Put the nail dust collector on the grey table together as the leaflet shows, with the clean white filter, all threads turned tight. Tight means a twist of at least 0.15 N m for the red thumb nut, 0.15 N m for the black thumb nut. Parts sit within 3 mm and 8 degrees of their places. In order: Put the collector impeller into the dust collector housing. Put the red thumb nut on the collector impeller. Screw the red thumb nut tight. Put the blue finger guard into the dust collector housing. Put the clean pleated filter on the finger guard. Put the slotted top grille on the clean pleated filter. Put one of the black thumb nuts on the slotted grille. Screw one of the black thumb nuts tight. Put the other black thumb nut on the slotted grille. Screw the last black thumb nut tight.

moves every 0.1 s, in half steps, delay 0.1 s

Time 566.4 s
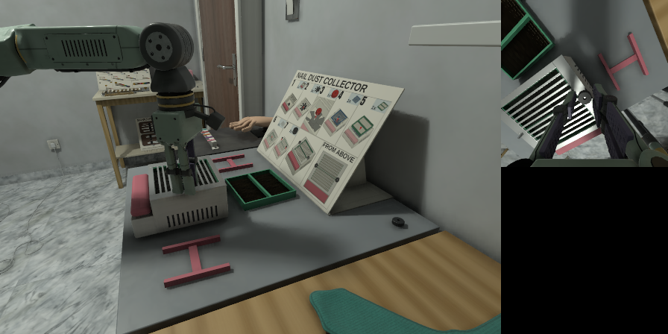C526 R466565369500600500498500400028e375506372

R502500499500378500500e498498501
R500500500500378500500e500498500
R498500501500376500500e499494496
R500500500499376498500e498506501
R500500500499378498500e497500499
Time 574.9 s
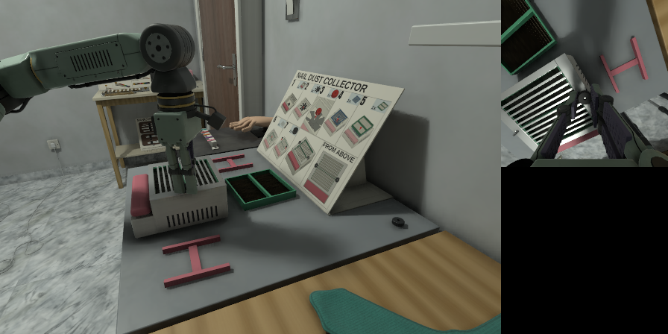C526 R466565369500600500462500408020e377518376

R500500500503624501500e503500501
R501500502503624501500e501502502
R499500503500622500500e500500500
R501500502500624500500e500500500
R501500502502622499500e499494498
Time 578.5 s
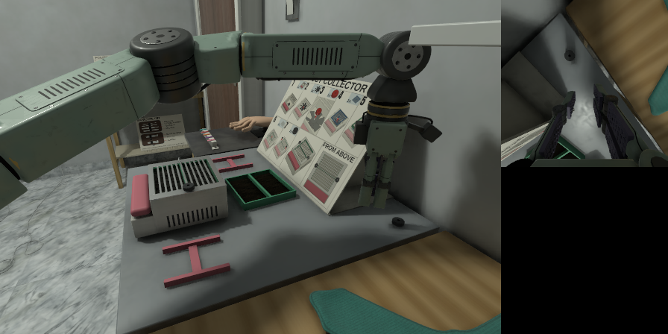C526 R565572364499600499493499400031e475514358

R567528515502448499500
R538534507501472497500
R514530506503488497500
hold
hold
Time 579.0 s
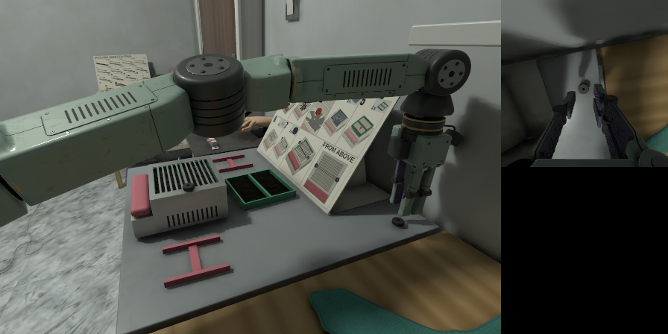C526 R574578366501600500519500402031e485520349

hold
hold
R500502500
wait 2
R500516500
R500532500
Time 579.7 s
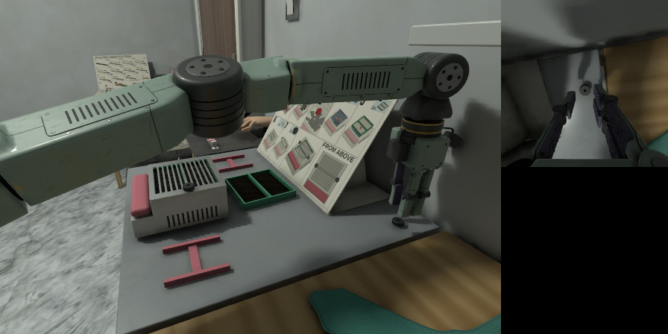C526 R574578366502600501519500402031e484520350

R498538501499502504500
R498534501
R499528498
R499522498
R498512501
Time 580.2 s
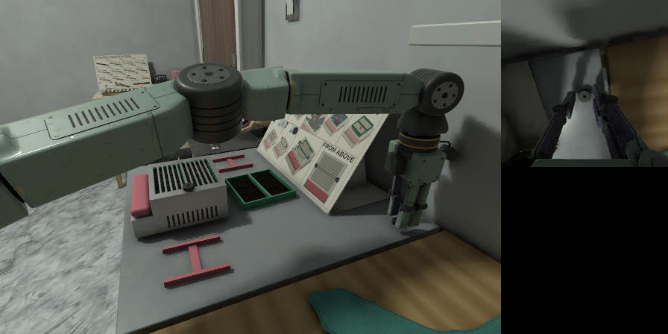C526 R574586366501600501518501402031e484524350

hold
R500502500499500503479
hold
hold
hold
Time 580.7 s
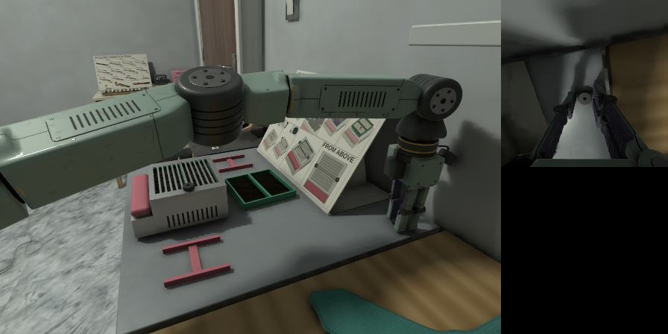C526 R574587366502600501518501402022e484524351

hold
hold
hold
hold
R491474499497496505500
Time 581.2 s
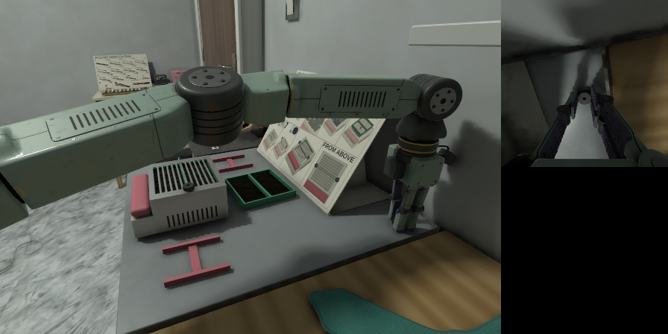C526 R574587366502600501518501402021e484524351

R482450495497488505500
R456442486500468500500
R426456479500450500500
R401466478498436501500
R389472480498428501500
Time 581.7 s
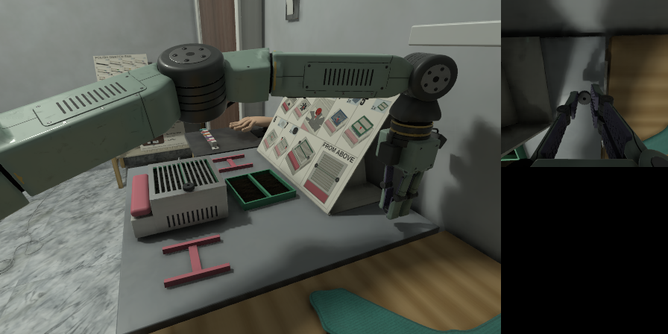C526 R563576363501600501544501410021e469511362

R384478492499424503500e392456556
R385478506499424503500e394486556
R387478527498424501500e389506555
R390478542498426501500e390506544
R388476551499426503500e392508535
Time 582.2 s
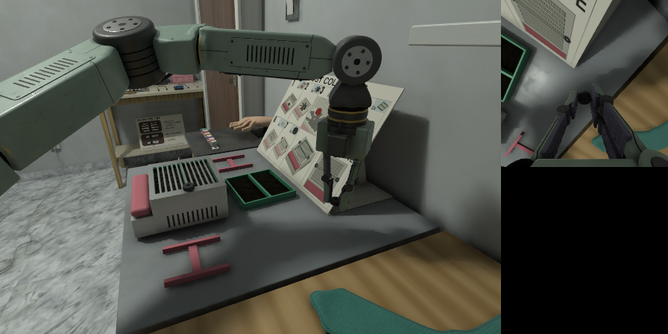C526 R534570365501600501591500458021e440506377

R387476554499426503500e393506527
R389478555499426503500e393492514
R391478554499428503500e395490507
R391478554499428503500e397504505
R389478555501428502500e396500496
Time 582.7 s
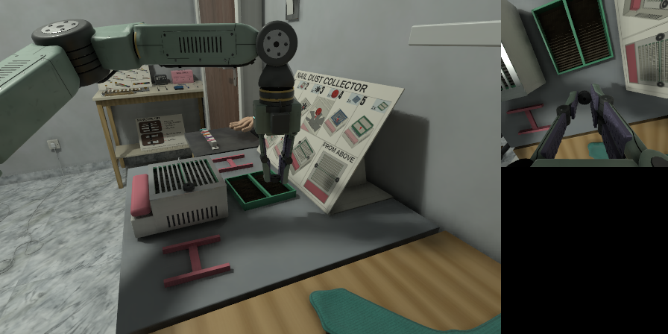C526 R505564380499600501597500523021e412506381

R389478555501426502500
R389476555501426502500
R389478555501426502500e405484471
R389478555501428502500e411510477
R391478554498430501500e419512475
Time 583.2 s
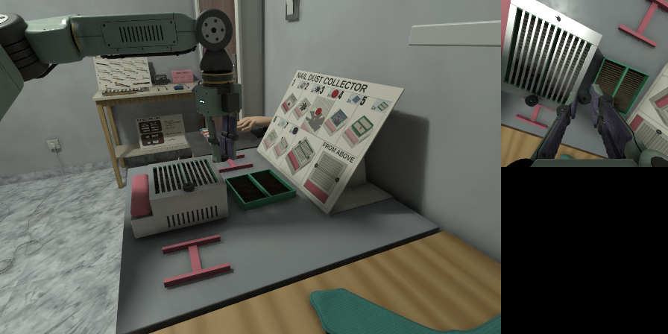C526 R476558394498600501562500579021e386504375

R392480556498428501500e425496467
R409498545501440502500e440492468
R433520533501456502500
R460534521501472502500
R482534510
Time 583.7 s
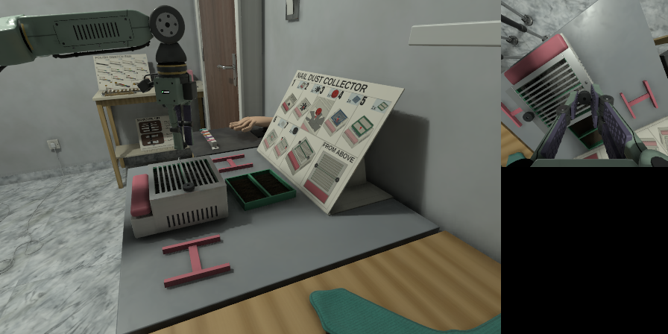C526 R453558406498600499514501599021e372504369

R496524501
R500510500
R502502499500500500500
hold
R500500500
hold
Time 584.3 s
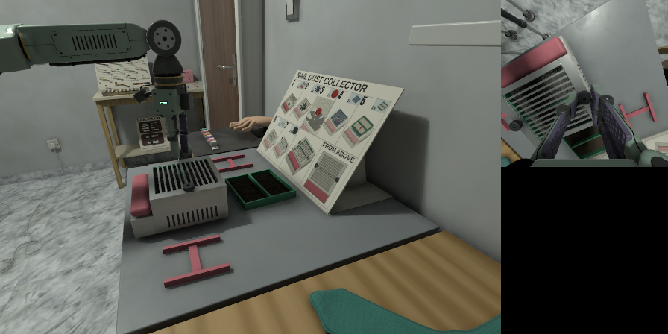C526 R452562407498600499511501599021e371506369

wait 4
R500502500
hold
hold
hold
R499502498
hold
R499502498
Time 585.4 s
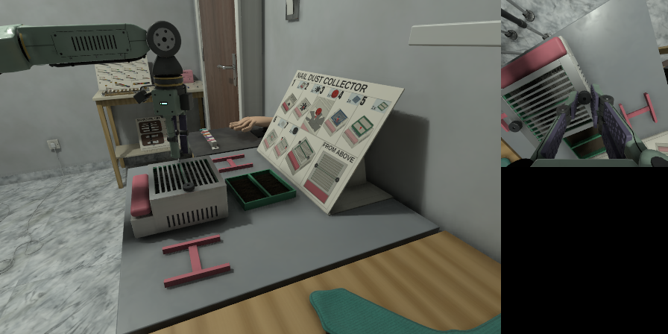C526 R452562406498600499511501599021e371506369

hold
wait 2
R500506500
R500512500
R500512500
R500508500
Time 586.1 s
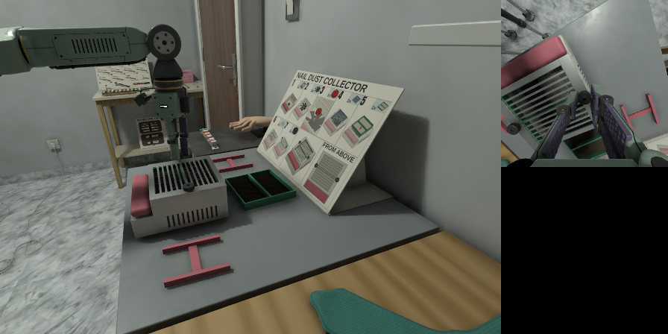C526 R452564406498600499511501599021e371507370

R500504500
R500502500
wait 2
R500502500500550500500
R500502500500600500500
R500502500500620500500
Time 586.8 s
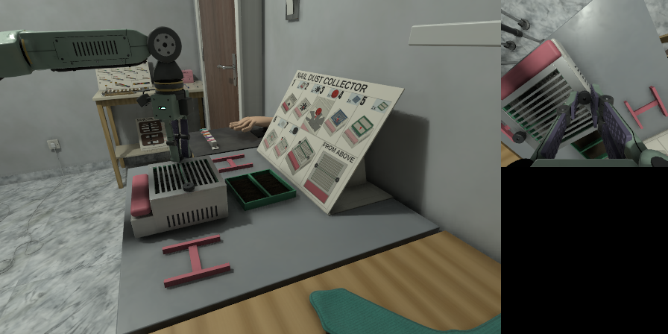C526 R452565406498600500545501590021e370509370

R500502500500622500500e497536509
R500502500500624500500
R500502500500622500500
R499502498500622500500
R499502498500622500500
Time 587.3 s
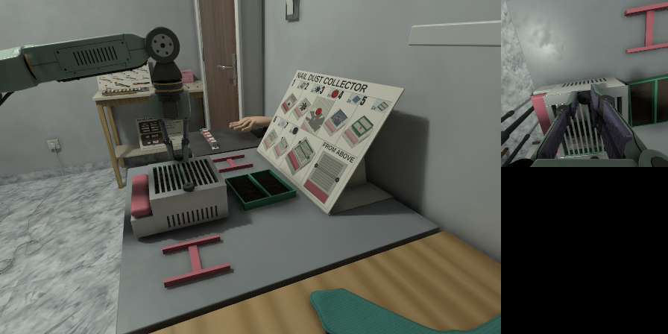C526 R452565407499600502600501500021e369517372

R499502498501624502500e496508499
R499502498501620502500e495500497
R499502498500624500500
R499502498500622500500
R499502498501620502500e497500499
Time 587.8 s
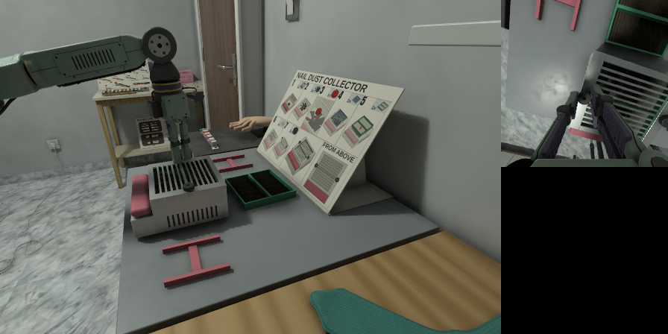C526 R452565406502600502533501406021e368521373

R497502499501624502500e497492497
R497502499501624502500
R497502499501622502500e500500500
R497502499500624500500e501488497
R498502501500622500500
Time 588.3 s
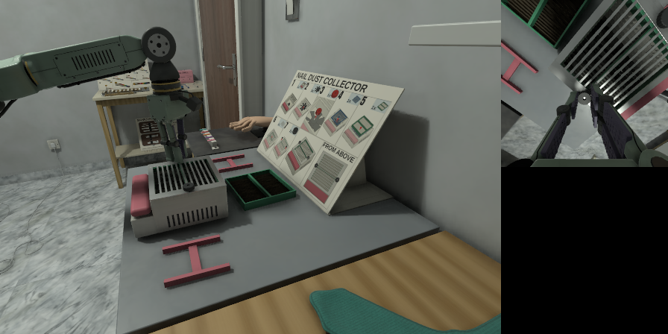C526 R452565406502600500437501422021e368519372

R498502501501622502500e503498501
R498502501501624502500e504492501
R498502501501622502500e505498503
R498502501501624502500e506486500
R498500501501624502500
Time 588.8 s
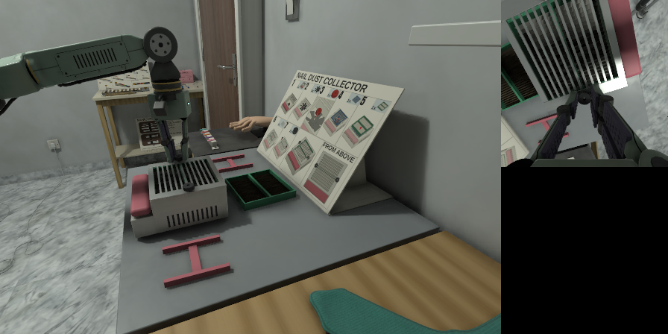C526 R452565406501600498403501523020e369518373

R498500501500612500500
R500500500500572500500
hold
R500500500
hold
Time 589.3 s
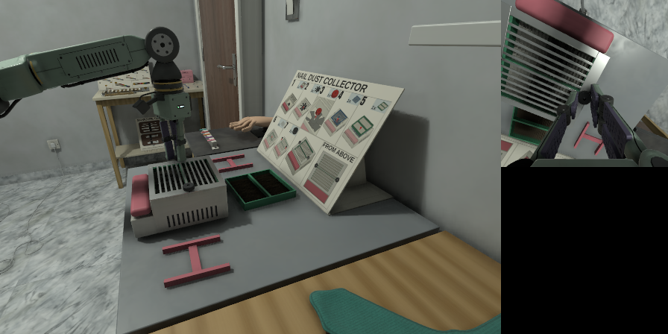C526 R452565406500600498428501570020e370520373

R500500500500500500510
R500500500500500500508
hold
hold
R500500500500492500500
R500500500500450500500
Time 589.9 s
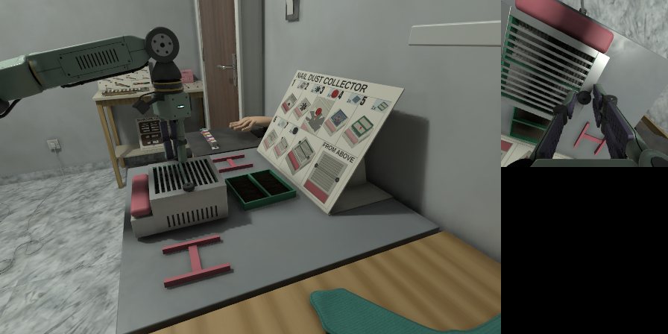C526 R452565406500600498428501570029e370520373

R500500500500406500500e498474492
R500500500500382500500
R500500500500376500500
R500500500500378500500
R500500500500378500500
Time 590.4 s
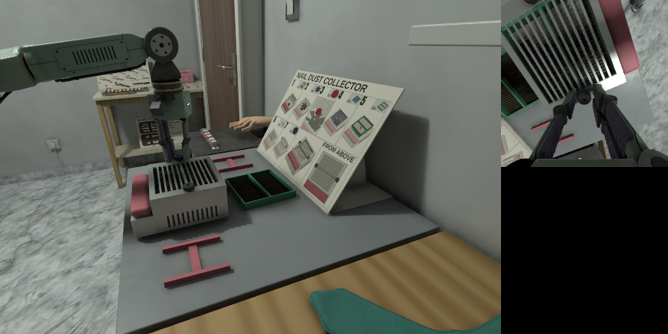C526 R452565406501600499403501475029e369513371

R502498499500380500500
R500500500500380500500
R501500502500376500500e501474491
R501500502500376500500e501488496
R500500500500378500500e501492497
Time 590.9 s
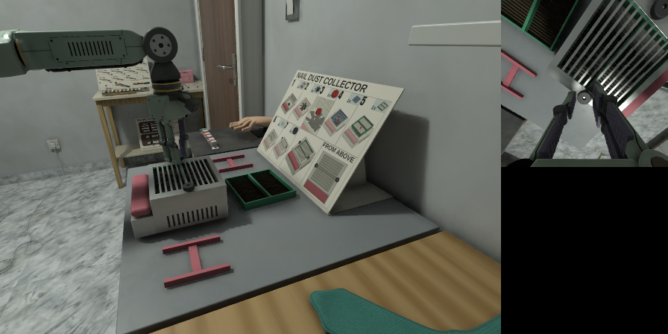C526 R452565406501600500468500405029e369507369

R500500500501376502500e500500500
R498498501500380500500
R500500500500378500500e501504502
R500498500500380500500e501504502
R500500500500378500500e501506504
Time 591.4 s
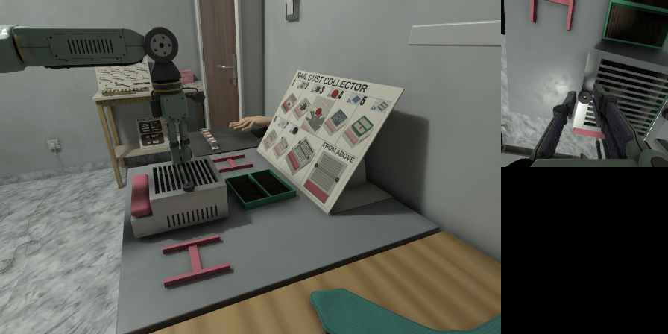C526 R452565406500600501572500430029e369506369

R498500501500378500500e501502502
R500500500499378498500e502496499
R500500500499378498500e503502501
R500500500500378500500e502496499
R499500498500376500500e501508504
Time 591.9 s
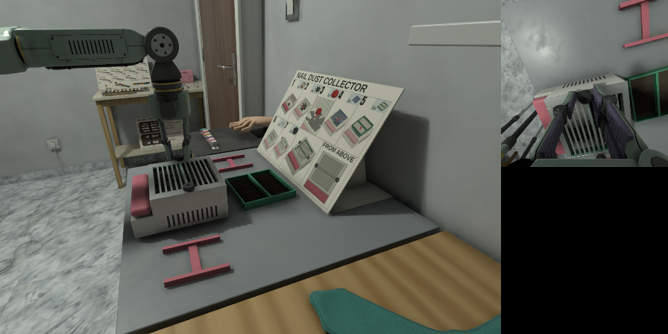C526 R452565406500600501590500544029e370506369

R499500498500384500481
R500500500499426498500
hold
hold
hold
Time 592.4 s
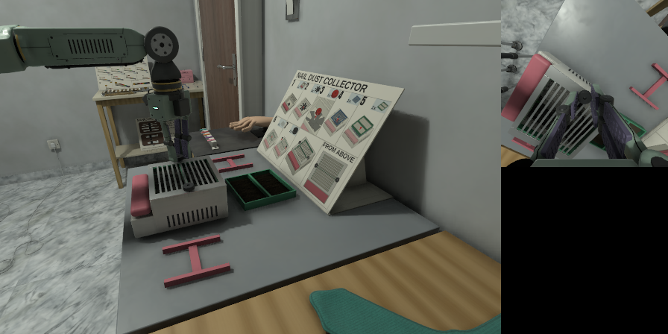C526 R452565406500600500553500585021e369505368

hold
R500500500500508500500
R500500500500550500500
R500500500500594500500e497532511
R500500500500620500500
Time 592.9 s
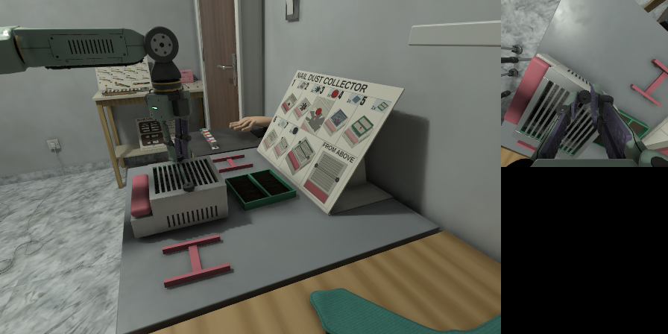C526 R452565406500600500572500569020e369508369

R500500500500624500500
R500500500500622500500
R499500498501622502500
R499500498501624502500
R499500498499622503500
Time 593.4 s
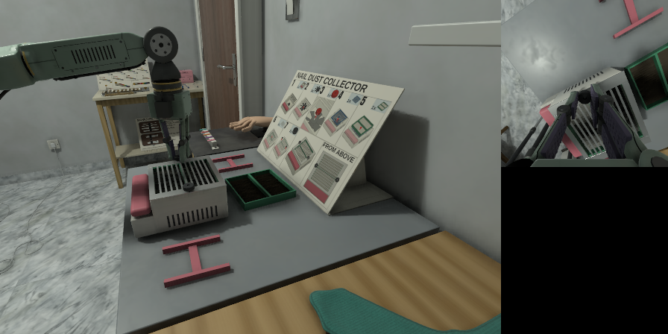C526 R452565406500600501590500455020e369517372

R499500498499624503500e504512505
R499500498500622500500e500500500
R499500498500622500500
R499500498501620502500e500500500
R499500498501624502500e501488497
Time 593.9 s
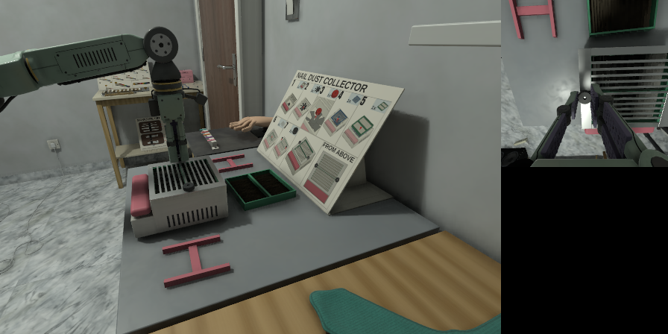C526 R452565406500600500499500400020e369519373

R500502500501624502500
R500502500500622500500e500502500
R500502500500622500500e499492498
R500502500500620500500
R500502500500622500500
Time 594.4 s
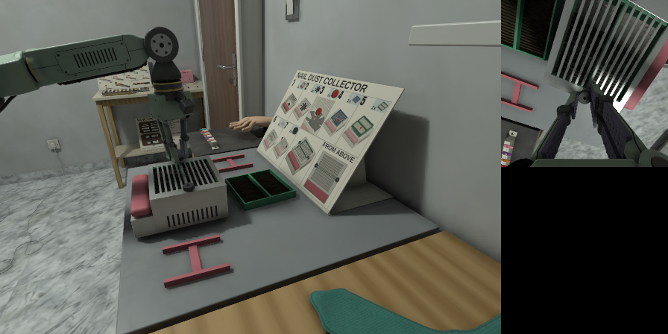C526 R452565406500600500415500448020e369518373

R500502500501624502500e499494498
R500502500501622502500
R500502500501624502500
R500502500500614500500
R500502500500574500500
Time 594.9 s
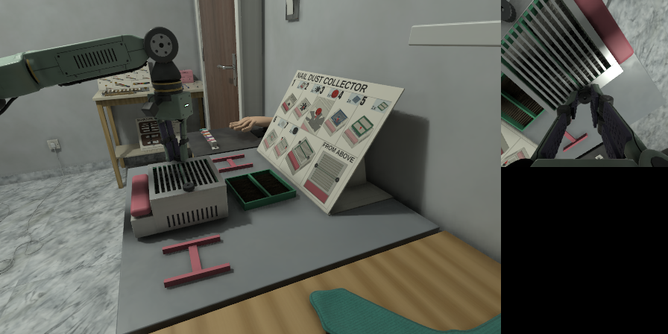C526 R452565406500600500416500554020e369521373

R500502500500528500500
hold
hold
R500502500500500500510
R500502500500500500509
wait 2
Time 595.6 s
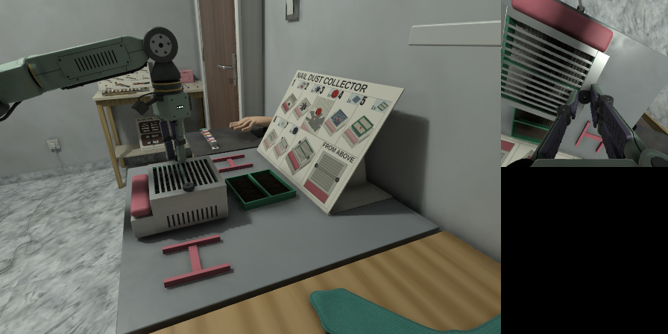C526 R452565406500600500430500572020e369522373

hold
hold
hold
hold
R500498500500492500500
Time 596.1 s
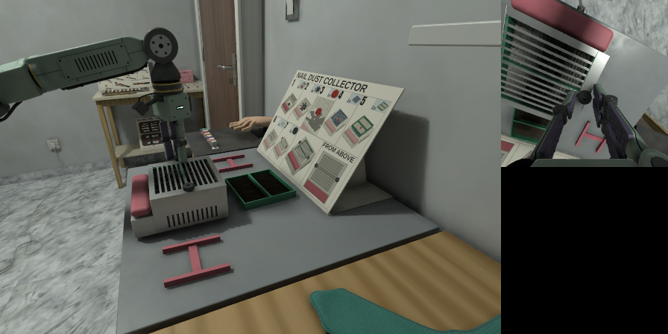C526 R452565406500600500430500571029e369522373

R501498502500450500500e501478496
R501500502500406500500
R500500500500382500500
R500500500500378500500
R500500500500376500500
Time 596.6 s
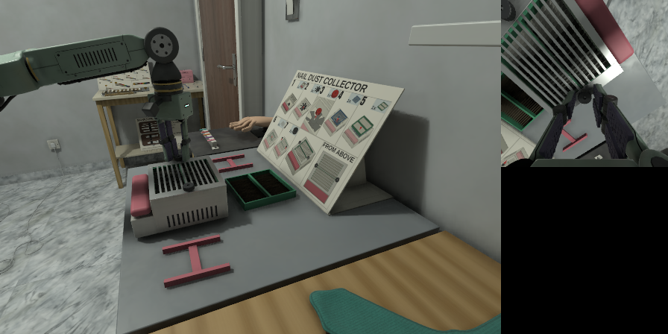C526 R452565406500600500401500512029e369516372

R500500500500376500500
R500500500500376500500
R501498502500378500500
R500500500500376500500
R500500500502378499500
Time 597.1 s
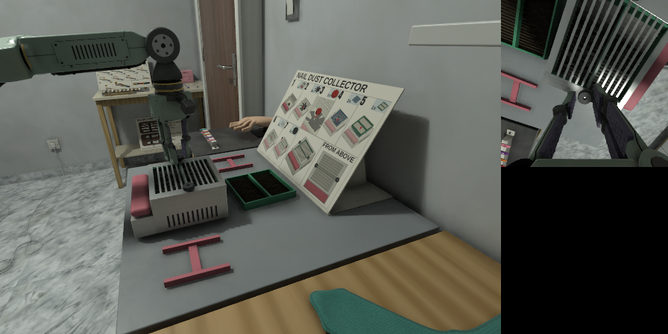C526 R452565406499600500447499415029e370508369

R498500501502380499500e497496497
R498498501501376497500
R500500500499376498500e498504501
R500500500500378500500e500500500
R500502500500378500500e501504502
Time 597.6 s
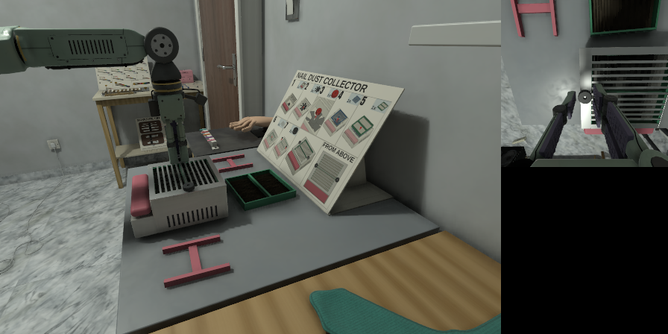C526 R452565406500600500563500422029e370506369

R500500500500378500500e500500500
R500498500500378500500e499496498
R500500500500380500500e501504502
R499500498500378500500
R499500498500378500500e499506503
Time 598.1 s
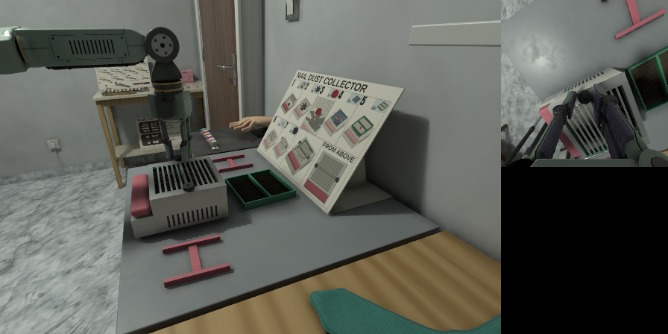C526 R452565406500600500599500511029e370506369

R500498500500378500500e498504501
R500502500500388500480e500502500
R500500500500428500500
hold
hold
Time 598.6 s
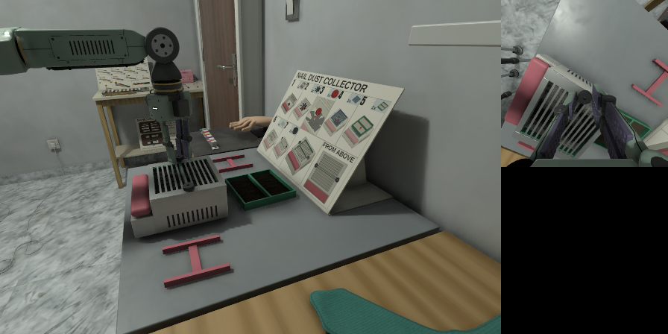C526 R452565406500600500555500584021e370506368

hold
hold
R500500500500508500500
R500500500500550500500
R500500500500596500500
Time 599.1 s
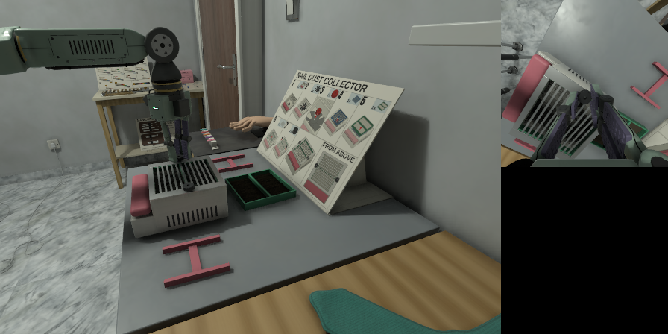C526 R452565406500600500560500580020e369507369

R500500500500618500500e495538512
R500500500500620500500
R500500500500620500500
R500500500500624500500
R500500500500624500500
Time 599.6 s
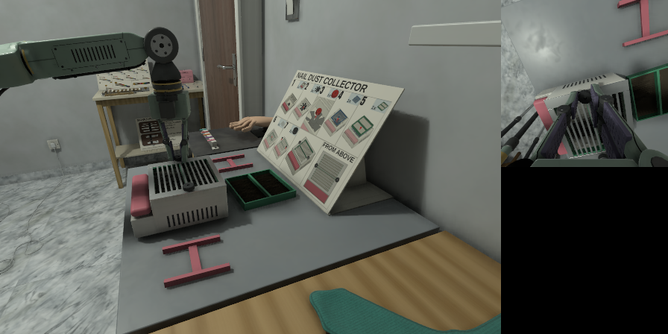C526 R452565406500600500597500475020e369516372

R500500500500622500500
R500500500500622500500e501508502
R500500500500620500500e502494499
R500500500500624500500
R500500500500624500500e503500501
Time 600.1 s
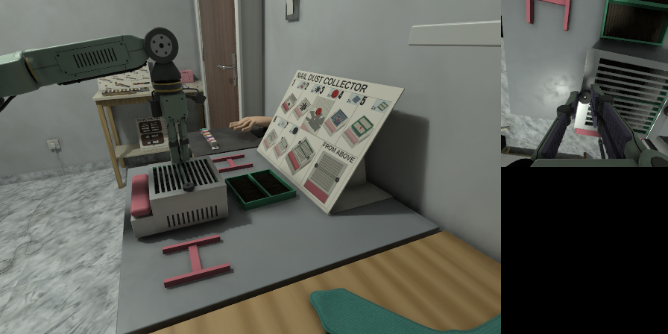C526 R452565406500600500531500405020e369519373

R500500500500624500500e502494499
R500502500500622500500
R499502498500624500500e501514504
R499502498500624500500e499492498
R499502498501624502500
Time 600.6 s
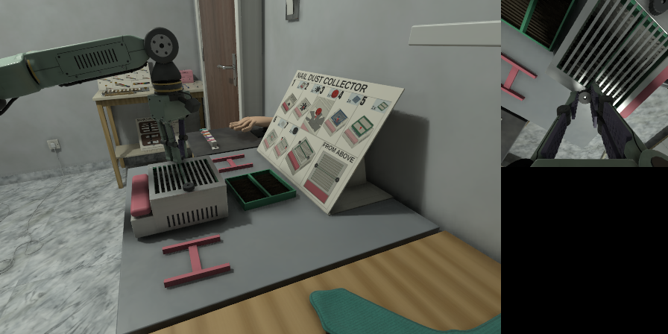C526 R452565406500600500428500431020e369519373

R499502498501624502500
R499502498500622500500e499496498
R500502500500624500500e499488496
R500502500500624500500
R500502500500612500500
